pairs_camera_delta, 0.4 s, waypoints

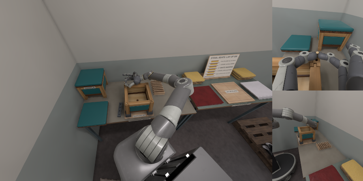R -117 -81 1002, -94 26 22, -6 -77 64, 2, tips 0 -14 159, 30 99 175, 0 11 161, -30 99 174. Base. Head -32 49. Camera 969, 0 -66 -75

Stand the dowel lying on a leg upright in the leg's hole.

position x=+0 y=+1 z=+0 rotation rx=-0.6 ry=-0.5 rz=+1.4 grip=-2 thumb thumb_x=+0 thumb_y=+9 thumb_z=-6 index index_x=+0 index_y=-7 index_z=+3 middle middle_x=+0 middle_y=-15 middle_z=-10 ring ring_x=+0 ring_y=-6 ring_z=+2 | base forward=+0 left=+0 turn_left=+0.0 | head pan=+0.2 tilt=+0.0
